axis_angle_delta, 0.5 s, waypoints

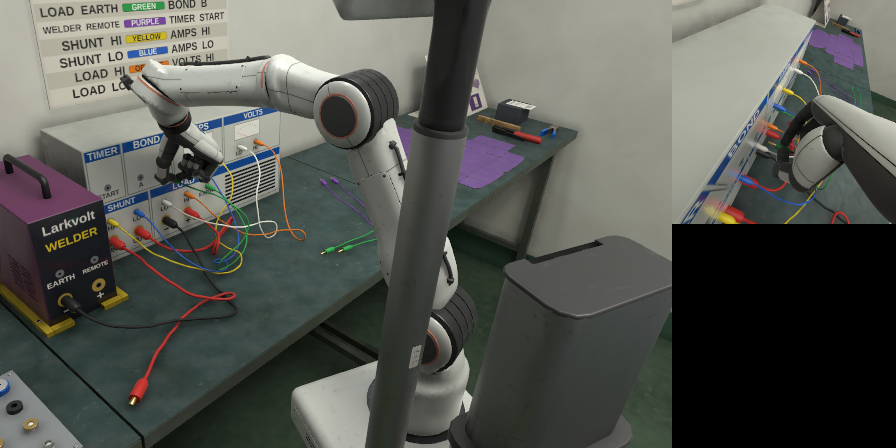R 696 252 175, 21 28 -93, 42 -89 -18, 0, tips 26 53 154, 27 78 156, 9 64 89, -14 61 79, -32 60 72. Base. Camera -440 486 717, 75 -44 -49, -47 -88 8

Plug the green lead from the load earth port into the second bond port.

position: 1.3 0.5 0.0; rotation: 0.08 -0.44 0.90 0.3; thumb: 0.2 1.5 -0.8; index: 0.2 -1.3 -0.8; middle: 0.0 0.1 -0.1; ring: 0.0 0.1 -0.2; little: 0.0 0.0 -0.2
